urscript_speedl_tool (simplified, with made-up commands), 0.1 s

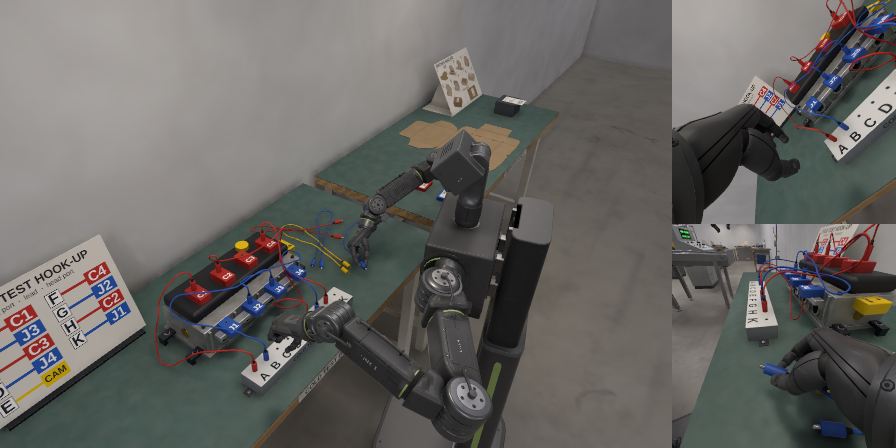R 97 1080 1301, 24 79 -57, -92 0 -39, 2, tips 14 31 105, 13 53 106, 6 38 53, -8 36 47, -18 35 43. L -119 902 794, -32 95 0, 75 25 -61, 15, tips 12 -20 104, 13 -58 105, 5 -36 62, -8 -34 56, -18 -33 50. Base. Camera 1137, 0 58 82, 100 -1 0

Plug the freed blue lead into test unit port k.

right: speedl(in_tool([0.034, 0.010, -0.033, -0.01, -0.32, -0.34]), a=5)
right: rq_move(255)
right: set_thumb([0.000, 0.000, 0.000])
right: set_index([0.000, 0.000, 0.000])
right: set_middle([0.000, 0.000, 0.000])
right: set_ring([0.000, 0.000, 0.000])
right: set_little([0.000, 0.000, 0.000])
left: speedl(in_tool([0.000, 0.000, 0.000, 0.00, 0.00, 0.00]), a=5)
left: rq_move(208)
left: set_thumb([0.000, 0.000, 0.000])
left: set_index([0.000, 0.000, 0.000])
left: set_middle([0.000, 0.000, 0.000])
left: set_ring([0.000, 0.000, 0.000])
left: set_little([0.000, 0.000, 0.000])
set_base([0.000, 0.000, 0.00])
